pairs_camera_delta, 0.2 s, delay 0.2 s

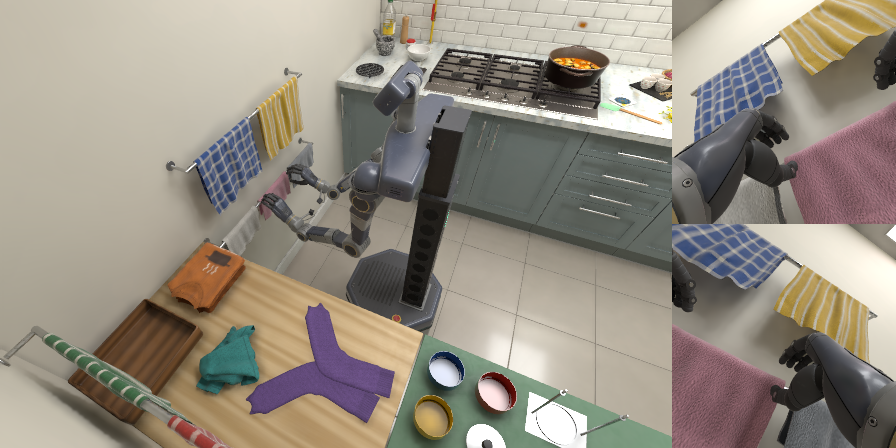R -233 -242 1738, -93 -4 36, -23 -71 -67, 37, tips 15 23 124, 21 74 125, 4 77 125, -12 76 122, -28 78 109. L -319 -109 1625, -78 -29 56, 22 70 67, 37, tips 16 -23 124, 21 -74 125, 4 -77 125, -12 -76 122, -28 -78 109. Base. Camera 1899, -6 -66 -75

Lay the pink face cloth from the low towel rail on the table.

R: position x=-17 y=+0 z=+12 rotation rx=+2.0 ry=-2.7 rz=+2.1 grip=+4 thumb thumb_x=-1 thumb_y=-4 thumb_z=+1 index index_x=+0 index_y=+1 index_z=+0 middle middle_x=+0 middle_y=-1 middle_z=+0 ring ring_x=+0 ring_y=+0 ring_z=+0 little little_x=+0 little_y=+0 little_z=+0 | L: position x=-17 y=+1 z=+13 rotation rx=+1.7 ry=-2.6 rz=+2.1 grip=+5 thumb thumb_x=-1 thumb_y=+5 thumb_z=+1 index index_x=+0 index_y=-1 index_z=+0 middle middle_x=+0 middle_y=+1 middle_z=+0 ring ring_x=+0 ring_y=+1 ring_z=+0 little little_x=+0 little_y=+0 little_z=+0 | base forward=+0 left=+0 turn_left=+0.0
